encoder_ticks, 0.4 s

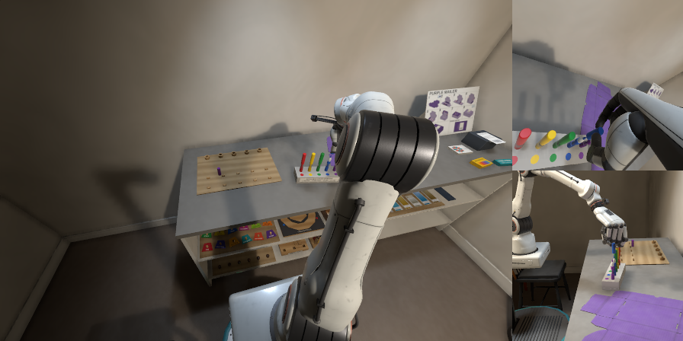R joints 34 17 94 -25 36 6, 616 -392 991, -3 -9 -100, 77 -64 3, 3, tips 25 47 154, 26 80 156, 9 64 89, -14 60 80, -31 60 73. Torso joints 448. Base. Camera 21 135 1519, 70 -17 -69, -24 -97 0
2433,2246,3121,1768,2455,2115,3,25,47,154,26,80,156,9,64,89,-14,60,80,-31,60,73,448,0,0,2048

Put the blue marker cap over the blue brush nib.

2429,2246,3145,1747,2419,2155,0,25,52,152,27,75,154,9,64,89,-15,60,79,-30,59,73,448,0,0,2048
